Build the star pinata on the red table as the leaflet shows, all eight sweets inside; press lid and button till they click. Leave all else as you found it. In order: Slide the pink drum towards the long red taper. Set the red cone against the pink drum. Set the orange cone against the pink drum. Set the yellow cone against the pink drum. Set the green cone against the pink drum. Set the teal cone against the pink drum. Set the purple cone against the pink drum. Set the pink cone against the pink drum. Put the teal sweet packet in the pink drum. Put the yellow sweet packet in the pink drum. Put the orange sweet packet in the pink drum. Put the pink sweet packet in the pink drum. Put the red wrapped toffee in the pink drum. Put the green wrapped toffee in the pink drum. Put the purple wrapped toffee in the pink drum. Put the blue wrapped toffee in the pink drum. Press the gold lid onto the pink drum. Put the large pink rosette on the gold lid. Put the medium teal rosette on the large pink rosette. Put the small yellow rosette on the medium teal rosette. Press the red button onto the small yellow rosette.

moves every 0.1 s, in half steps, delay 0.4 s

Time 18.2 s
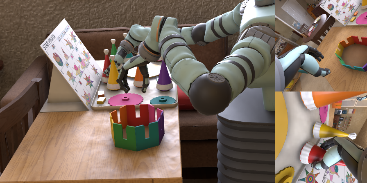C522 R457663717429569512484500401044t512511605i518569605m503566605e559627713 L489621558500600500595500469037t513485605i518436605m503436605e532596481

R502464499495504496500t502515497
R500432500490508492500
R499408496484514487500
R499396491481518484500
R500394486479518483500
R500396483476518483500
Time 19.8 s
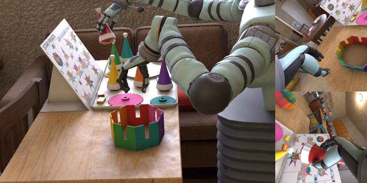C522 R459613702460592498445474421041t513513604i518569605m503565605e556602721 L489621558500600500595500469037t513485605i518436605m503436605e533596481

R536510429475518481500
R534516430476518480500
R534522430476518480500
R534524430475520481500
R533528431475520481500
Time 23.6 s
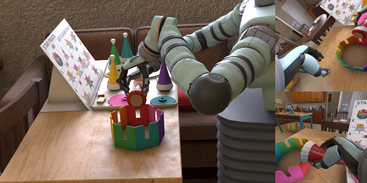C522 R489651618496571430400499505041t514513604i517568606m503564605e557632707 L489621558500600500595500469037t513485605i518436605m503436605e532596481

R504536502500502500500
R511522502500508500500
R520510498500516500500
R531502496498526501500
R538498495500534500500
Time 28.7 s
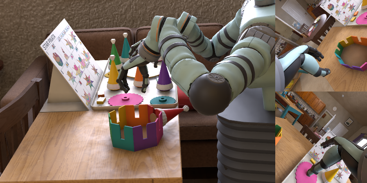C522 R495630650459591490409458494081t513491604i518586605m504587606e568643706 L489621558500600500595500469037t513485605i518436605m503436605e532596481

R492488552526474502500
R496492554526474502500
R500496556524476503500
R504500555524476503500
R509506555526474502500
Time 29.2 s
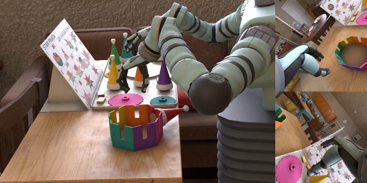C522 R491626664458591501416461463081t513491604i518586605m504587606e572630720 L489621558500600500595500469037t513485605i518436605m503436605e532596481

R515514553526474502500
R521522551526474502500
R527528547526474502500
R533536540526474502500
R534542535527474503500
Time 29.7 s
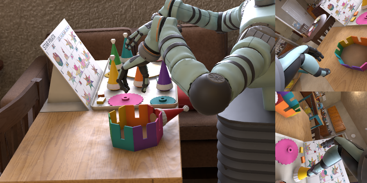C522 R492627679455588512429472436081t513491604i518586605m504587606e582620729 L489621558500600500595500469037t513485605i518436605m503436605e532596481

R537548528526476502500
R535550522524478500500
R522544514520482501500
R510534508513488501500e508518494
R505518504507494500500e504516495
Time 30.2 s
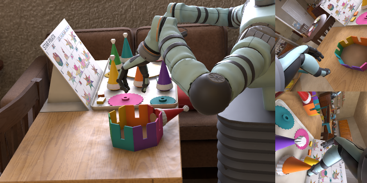C522 R499637691448583521448489415081t513491604i518586605m504587606e595617732 L489621558500600500595500469037t513485605i518436605m503436605e532596481

hold
hold
hold
hold
R502498499
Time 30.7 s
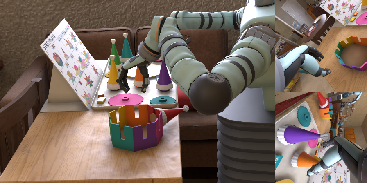C522 R503647694445580525459500409081t513491604i518586605m504587606e602619732 L489621558500600500595500469037t513485605i518436605m503436605e532596481

hold
R501496497
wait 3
R484526509t500509501i500496500m500495500
R464552518t500514501i500491500m500490500
R458560520t500514501i500491500m500489500
R461558517500500500500t500511500m500489500
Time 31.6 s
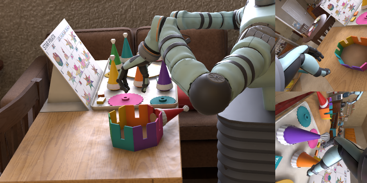C522 R503647694445580525458500409081t513491604i518586605m504587606e601619732 L489621558500600500595500469037t513485605i518436605m503436605e532596481

R472540512t500510500i500494499m500488500
R486522507t500511500i500491500m500488500
Rt500511500i500490500m500488500
R500500500t500503500i500496500
Rt501504499i500499499m500500499
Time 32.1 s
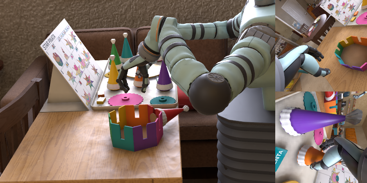C522 R493661698446580524459500409055t513507605i518575606m504574606e596628728 L489621558500600500595500469037t513485605i518436605m503436605e532596481

Rt501511498i500496499m500499498
Rt501516497i500494499m500498498
Ri500493500m500496499
Rt502515497i500490499m500493499
hold
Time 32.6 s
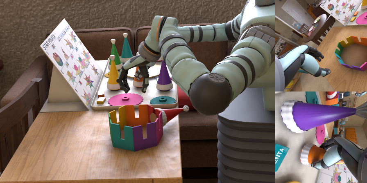C522 R492662699445580525459500409044t512512605i518569605m504567605e594630727 L489621558500600500595500469037t513485605i518436605m503436605e532596481

R502494499497500499500
R502476492494504495500
R499460481490510490500
R496458466485516486500
R495462455480520482500
R493470451478522479500
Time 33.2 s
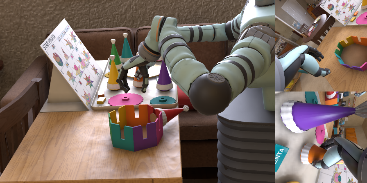C522 R492662698446581524458499409042t513513604i518569605m503566605e594629727 L489621558500600500595500469037t513485605i518436605m503436605e532596481

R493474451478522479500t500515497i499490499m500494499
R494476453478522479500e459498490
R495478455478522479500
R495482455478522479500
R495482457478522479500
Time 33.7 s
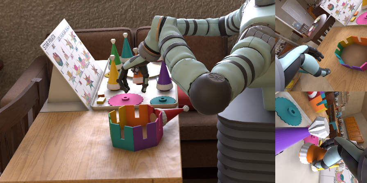C522 R491653688464592517442493419039t513515604i518568605m503565605e586625728 L489621558500600500595500469037t513485605i518436605m503436605e532596481

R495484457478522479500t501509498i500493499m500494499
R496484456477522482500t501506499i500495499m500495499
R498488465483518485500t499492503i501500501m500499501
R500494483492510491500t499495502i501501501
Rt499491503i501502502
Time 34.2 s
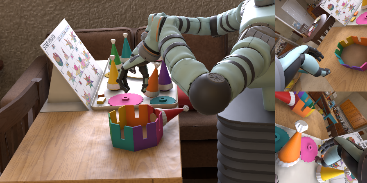C522 R489649675486599503425491435018t513528601i517559604m503559604e575623725 L489621558500600500595500469037t513485605i518436605m503436605e532596481

Ri500501501
R503496501t500495501i500501500m500501500
R486482497t500491500i500506499m500507500
R464460493t500487500i500512500m500512500
R458444488508506502500t500484500i500516500m500516500
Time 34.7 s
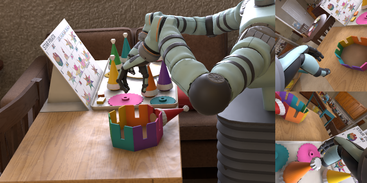C522 R489647669495600494417493444021t513524604i518558605m503557605e570622723 L489621558500600500595500469037t513485605i518436605m503436605e532596481

R465438485518514505500t500482500i500518500m500518500
R490442482525518507500t500482500i500518500m500518500
R522454480527520508500t500486499i500513499m500514500
R544474479527522508500
R551492479527520508500
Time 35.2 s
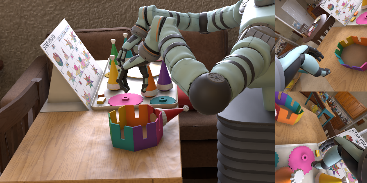C522 R481639667495600498416494447051t512508605i518571605m503571605e563617721 L489621558500600500595500469037t513485605i518436605m503436605e532596481

R551504479528520505500
R548514479528522505500
R544524479528522505500
R542532480528520505500
R536538482526520506500
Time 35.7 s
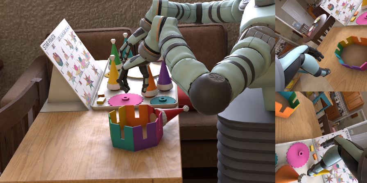C522 R489632662490596525407500463081t512492604i518584606m503588605e556607720 L489621558500600500595500469037t513485605i518436605m503436605e532596481

R529544485526520506500
R517542496522516504500e472518463
R506534508515512504500
R501520512508506502500
hold
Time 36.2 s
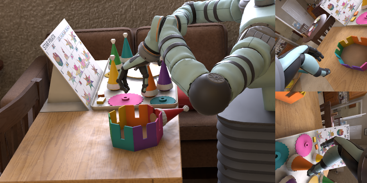C522 R500640658492586551402501483081t512491604i518584606m503588605e547604713 L489621557500600500595500469037t513485605i518436605m503436605e532596481

hold
hold
R503526522500502500500t500502500i500502499m500499500
R501552543t500509501i500497500m500493500
R498560550t500514500i500492499m500488500
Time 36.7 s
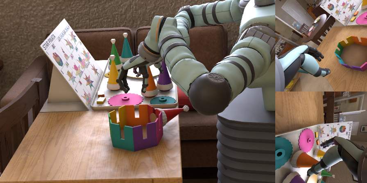C522 R500647660494580560401500490081t512491604i518584606m503588605e544607708 L489621558500600500595500469037t513485605i518436605m503436605e532596481

R499558547498500501500t500513500i500494499m500488500
R499542534t500511500i500496498m500488500
R501522519t500512500i500494499m500488500
Rt500514500i500489500m500488500
R502498503i500488500m500488500
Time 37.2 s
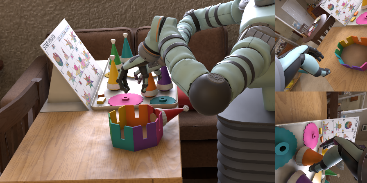C522 R500658668495580560400500491063t513502605i517577607m503579605e550612713 L489621558500600500595500469037t513485605i518436605m503436605e532596481

Rt500502500i500499500m500500499
R503498501t501509499i500498500m500500499
Rt501516497i500495499m500499498
Rt502516497i500492499m500496499
Rt502515497i500489499m501493499
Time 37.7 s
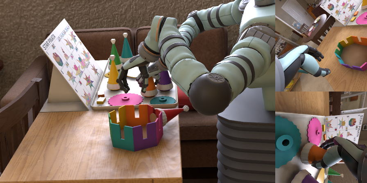C522 R500662672495580560400500491043t512512605i518569606m503565606e554614716 L489621557500600500595500469037t513485605i518436605m503436605e532596481

hold
R502494499
R498478494492502498500t501515497m500494499
R496460488483506497500
R494458477477508494500
R490464468471510493500
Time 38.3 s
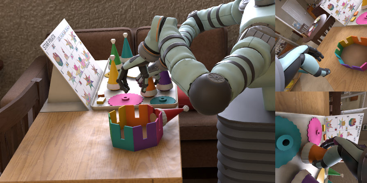C522 R500662672494580560400500491042t513514604i518570605m504567605e554614716 L489621558500600500595500469037t513485605i518436605m503436605e532596481

R488472465465510492500
R489476466465510492500
R489478466465512492500
R489480466465512492500
R490482468465510492500
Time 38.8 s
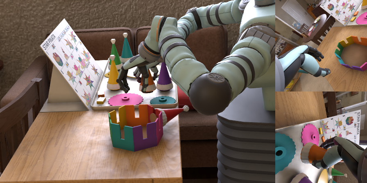C522 R498655666501589545400503496041t513514604i518570605m503567605e552611715 L489621558500600500595500469037t513485605i518436605m503436605e532596481

R491484470465510492500
R491486470465510492500
R491486470467510494500
R491488470467512494500
R493488469465512492500
